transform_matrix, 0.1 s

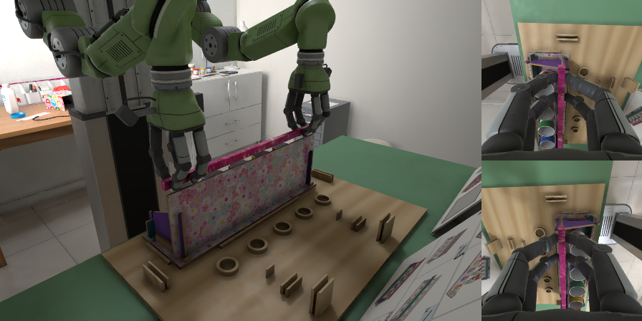R 489 -190 1014, 1 0 -100, -100 1 -1, 5, tips 19 -10 146, 18 11 147, -18 12 146, -18 -10 146. L 491 180 1013, 1 0 -100, 100 -1 1, 5, tips 18 10 147, 18 -12 147, -18 -12 147, -18 10 146. Base. Camera 901 -468 1257, -64 66 -40, 72 70 -1
right matrix: -0.009 -1.000 0.011 0.489 -1.000 0.009 0.001 -0.190 -0.001 -0.011 -1.000 1.014; gripper: 0.005; thumb: 0.019 -0.010 0.146; index: 0.018 0.011 0.147; middle: -0.018 0.012 0.146; ring: -0.018 -0.010 0.146
left matrix: 0.008 1.000 0.009 0.491 1.000 -0.008 0.001 0.180 0.001 0.009 -1.000 1.013; gripper: 0.005; thumb: 0.018 0.010 0.147; index: 0.018 -0.012 0.147; middle: -0.018 -0.012 0.147; ring: -0.018 0.010 0.146
base: 0.000 0.000 0.000

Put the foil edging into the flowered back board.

right matrix: -0.008 -1.000 0.006 0.490 -1.000 0.008 0.001 -0.190 -0.001 -0.006 -1.000 1.013; gripper: 0.000; thumb: 0.019 -0.004 0.144; index: 0.018 0.000 0.142; middle: -0.018 0.002 0.142; ring: -0.018 -0.001 0.142
left matrix: 0.006 1.000 0.004 0.493 1.000 -0.006 0.000 0.180 0.000 0.004 -1.000 1.012; gripper: 0.000; thumb: 0.018 0.002 0.144; index: 0.018 0.000 0.142; middle: -0.018 -0.001 0.143; ring: -0.018 0.001 0.142
